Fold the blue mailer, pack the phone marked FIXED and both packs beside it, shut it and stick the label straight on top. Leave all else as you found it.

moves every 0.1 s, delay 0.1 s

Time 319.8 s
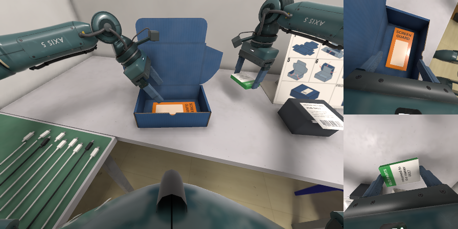C545 R568561359500600500470500595093e602512291 L483559342553584507509502400091e392523294 E500545

R489499452499503500500e525497475 L453491495502494504496e472493473
R485500456499504500500e519499480 L452491495501494504500
R477501466499504501500e508497490 L453491497501494504496
R469500476500504501500 L457489500501494504500
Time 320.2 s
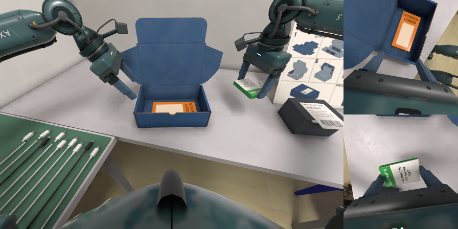C545 R562560340500600499475501597093e610511283 L462555340547587514519505402083e380521282 E500545

R461501488500505500500 L463487506501496500496
R454500498499505500500 L469486511501499495500
R449500504499505500500 L476485517501504487496
R447501507500505500500 L482482522501508479500
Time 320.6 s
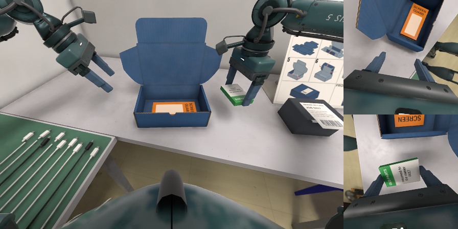C545 R547560335500600499481501598093e604508288 L448550342548586517524506403078e376522277 E500545

R446501508501505500500e459491523 L488480528501509475496
R446500508500505501500e457491521 L492479531502510475500
R447499508500505501500 L494480529502509478496
R448500508501506500500 L495483524502507481500
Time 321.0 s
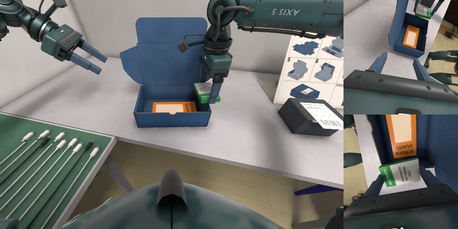C545 R524560338500600498489502599093e586505298 L442541354576564510512502401070e378527280 E500545

R452501508501505500500 L497489517501505486496
R459500507500504500500 L498493511501503492500
R472500504 L500496505500501496496
R483500502501501501500 L500499501500500499500
